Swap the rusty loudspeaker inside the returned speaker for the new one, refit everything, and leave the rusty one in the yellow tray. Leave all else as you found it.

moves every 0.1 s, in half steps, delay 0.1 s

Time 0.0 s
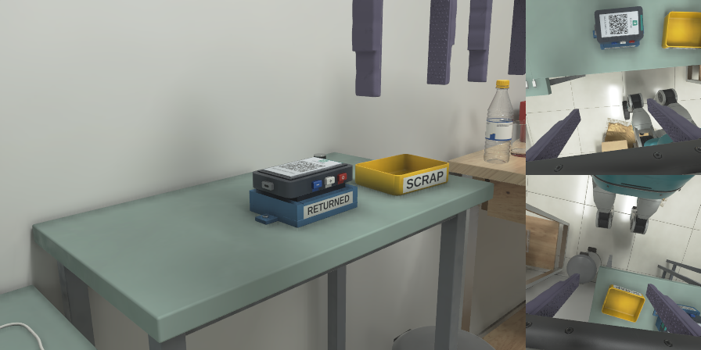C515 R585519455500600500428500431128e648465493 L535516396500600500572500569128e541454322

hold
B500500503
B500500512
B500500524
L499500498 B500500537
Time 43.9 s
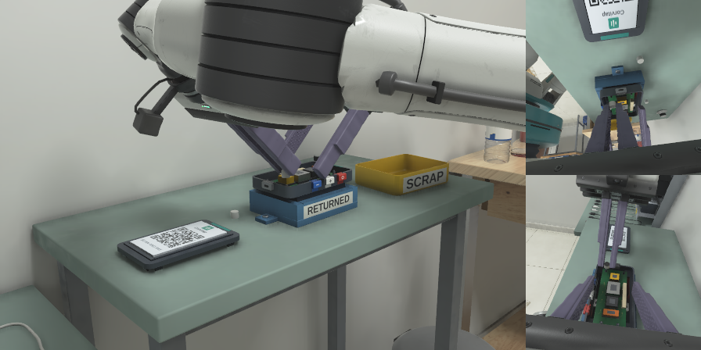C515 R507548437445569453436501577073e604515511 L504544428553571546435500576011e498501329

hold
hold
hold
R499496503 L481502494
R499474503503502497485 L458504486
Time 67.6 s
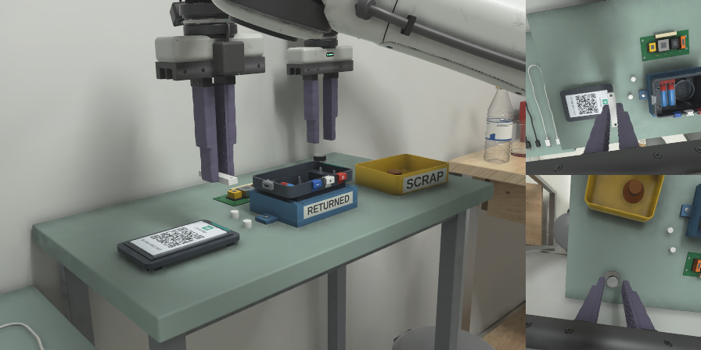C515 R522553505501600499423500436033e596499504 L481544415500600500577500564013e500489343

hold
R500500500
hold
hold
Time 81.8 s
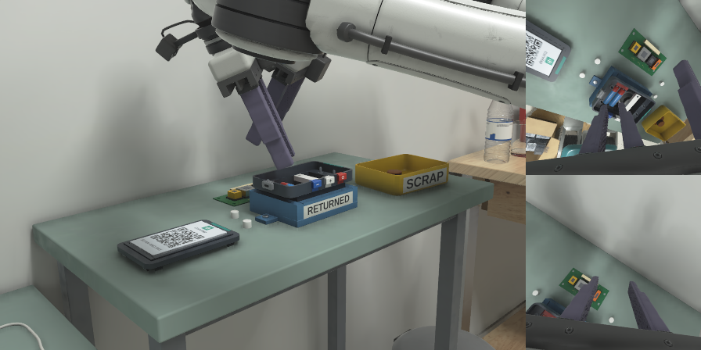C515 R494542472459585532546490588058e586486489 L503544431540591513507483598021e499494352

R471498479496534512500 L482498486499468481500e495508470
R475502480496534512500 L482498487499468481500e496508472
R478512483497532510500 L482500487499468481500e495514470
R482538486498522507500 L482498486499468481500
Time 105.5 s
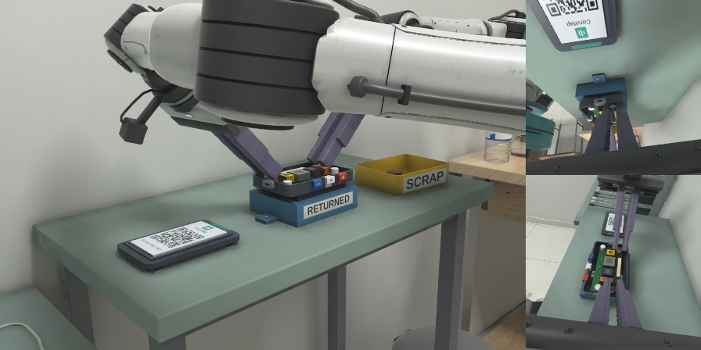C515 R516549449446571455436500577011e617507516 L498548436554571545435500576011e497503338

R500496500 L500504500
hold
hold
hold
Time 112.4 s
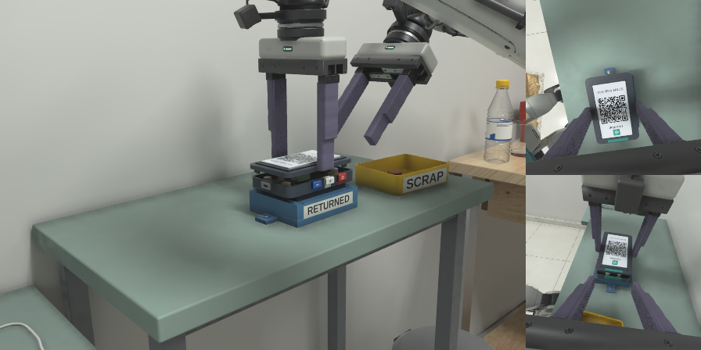C515 R529540455446571454435500576070e631506519 L510546439500600499436500577083e509477363

L500500500
hold
hold
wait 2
L498504501
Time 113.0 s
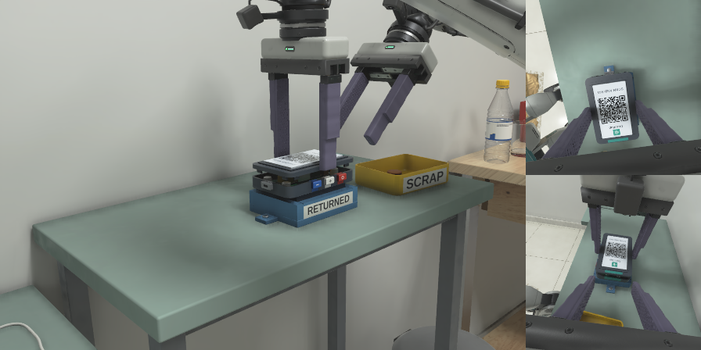C515 R528540455446571454435500576070e631506519 L510546439500600500436500577083e509477364

L498510501500502500500
L498514501
L500512500
L500508500
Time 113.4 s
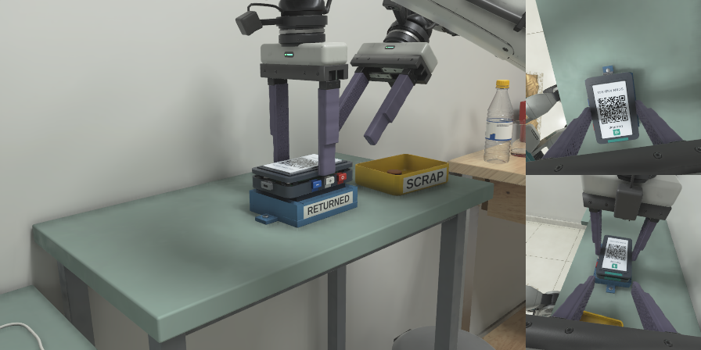C515 R528540455446571454435500576070e631506519 L510548439500600500436500577083e508478364

hold
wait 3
L500508500
L500516500
L500524500
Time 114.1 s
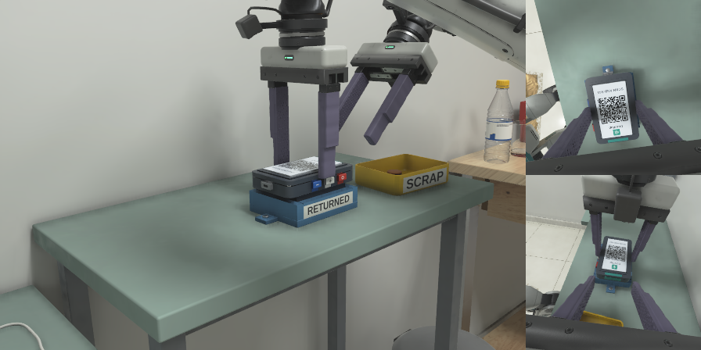C515 R529540455446571454435500576070e631506519 L510549439500600500436500577083e508479364

L500530500
hold
hold
L499520498
L499510498
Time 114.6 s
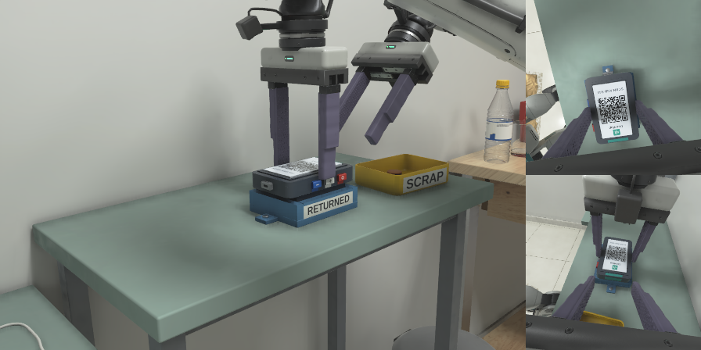C515 R529540455446571454435500576070e631506519 L510549439500600500436500577083e508479364

L500500500
L500494500
L500492500
hold
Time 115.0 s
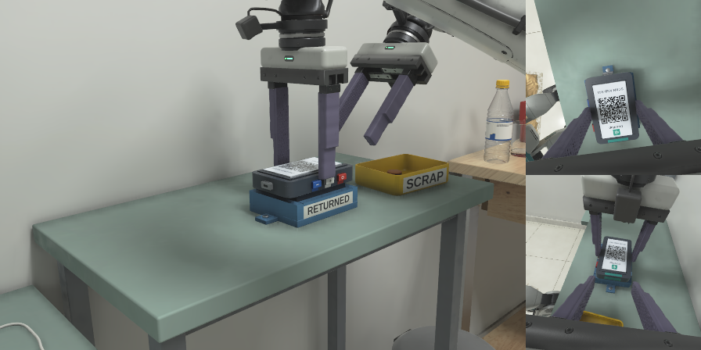C515 R528540455446571454435500576070e631506519 L510549439500600500436500577083e508479364

hold
hold
hold
L500502500
L500504500500500500517
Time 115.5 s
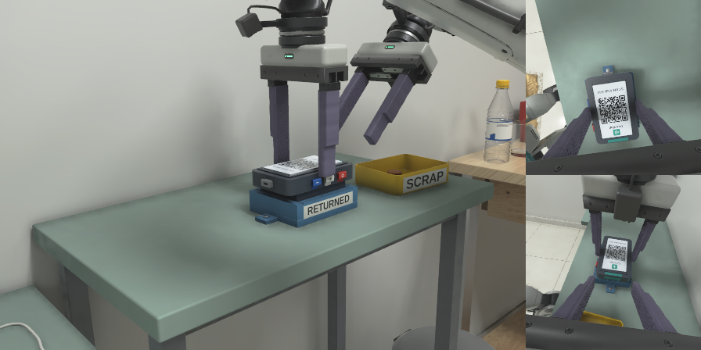C515 R528540455446571454435500576070e631506519 L510549439500600500436500577083e508479364

hold
hold
hold
hold
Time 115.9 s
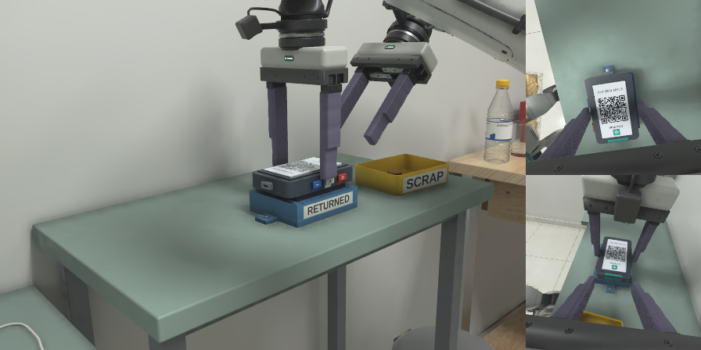C515 R528540455446571454435500576070e631506519 L510549439500600500436500577099e508479364

hold
L499502498
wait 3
L501484502
L500466500
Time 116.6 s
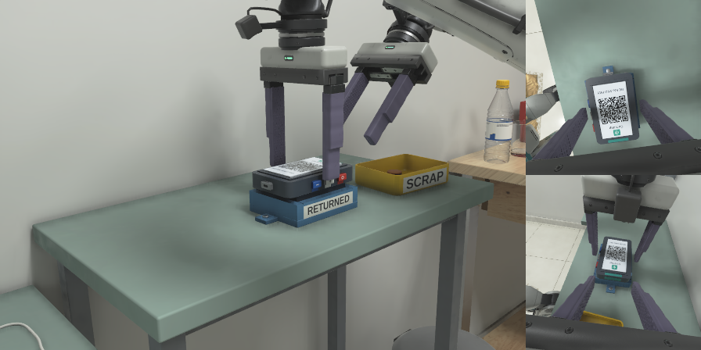C515 R528540455446571454435500576070e631506519 L510548439500600500436500577100e508479364

L493446494
L484436487
L472440477e507476480
L464452469
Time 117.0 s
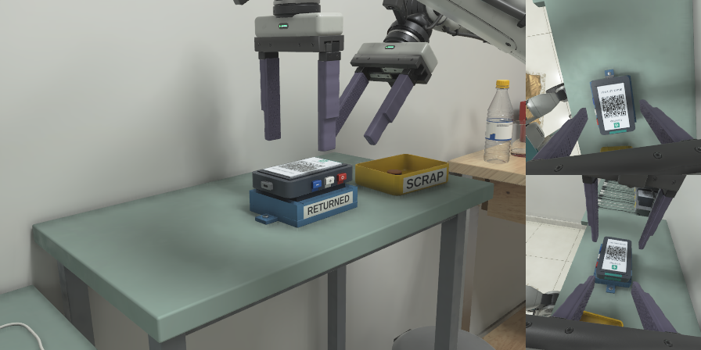C515 R529540455446571454435500576070e631506519 L506536436500600500436500577100e510474361

L468466472
L478480481
L488492492
L497498497
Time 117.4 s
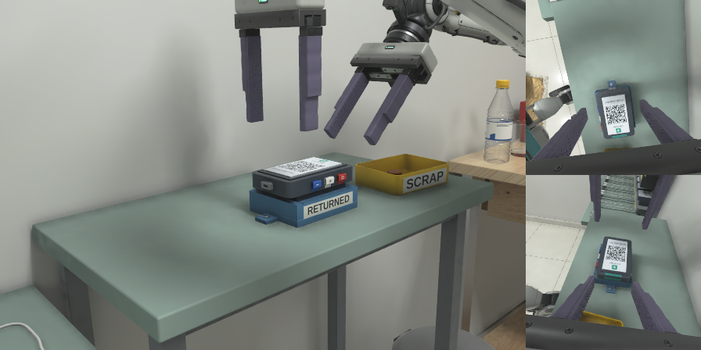C515 R528540455446571454435500576070e631506519 L501531432500600500436500577100e509473358

hold
L500500500
hold
hold
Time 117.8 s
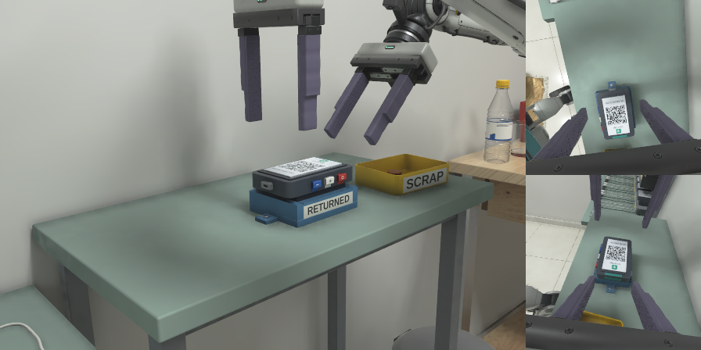C515 R529540455446571454435500576070e631506519 L501530432500600500436500577100e509473358

hold
hold
hold
hold
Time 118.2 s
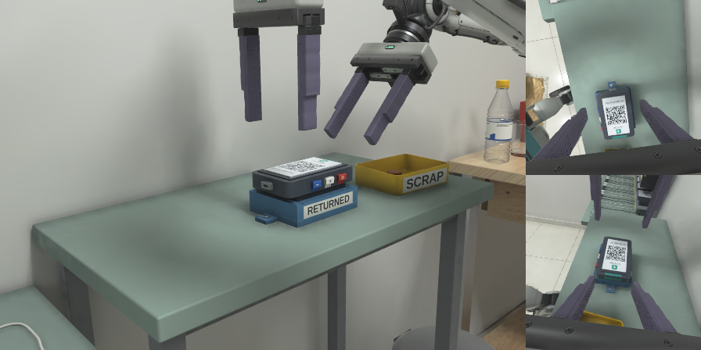C515 R529540455446571454435500576070e631506519 L501530432500600500436500577100e509473358

done
